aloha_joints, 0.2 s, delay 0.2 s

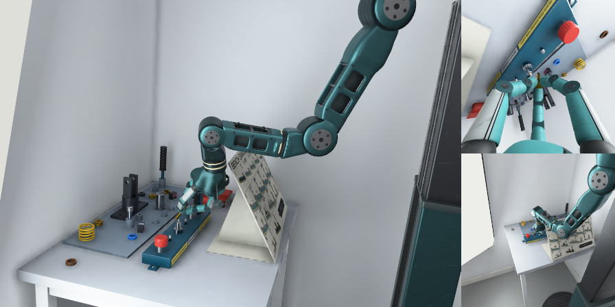R joints -24 16 80 -10 -106 12, 513 126 123, 57 -7 -82, 80 27 53, 8, tips 0 -10 152, 11 6 152, -12 7 152. Torso joints 840. Base. Camera 72 1109 563, 30 -92 -25, -94 -33 8
[-0.422, 0.283, 1.398, -0.180, -1.848, 0.215, 0.05, 0.000, -0.010, 0.152, 0.011, 0.006, 0.152, -0.012, 0.007, 0.152, 0.840, 0.000, 0.000, 0.000]

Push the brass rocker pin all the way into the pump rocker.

[-0.647, 0.050, 1.541, -0.100, -1.410, 0.881, 0.14, -0.001, 0.013, 0.138, -0.021, -0.008, 0.128, 0.020, -0.010, 0.125, 0.840, 0.000, 0.000, 0.000]
